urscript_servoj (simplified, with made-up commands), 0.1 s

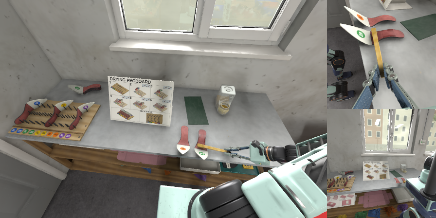R joints 65 58 9 108 39 48 -1, 349 -193 32, 29 63 -72, 95 -15 26, 13. Torso joints 408. Base. Head 6 49. Camera -2 143 762, 66 7 -75, 10 -99 0
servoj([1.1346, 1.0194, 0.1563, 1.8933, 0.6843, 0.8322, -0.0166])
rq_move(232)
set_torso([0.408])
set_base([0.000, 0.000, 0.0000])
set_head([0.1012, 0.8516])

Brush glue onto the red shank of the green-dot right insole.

servoj([1.1321, 1.0165, 0.1633, 1.9098, 0.6922, 0.8183, -0.0210])
rq_move(239)
set_head([0.0982, 0.8502])
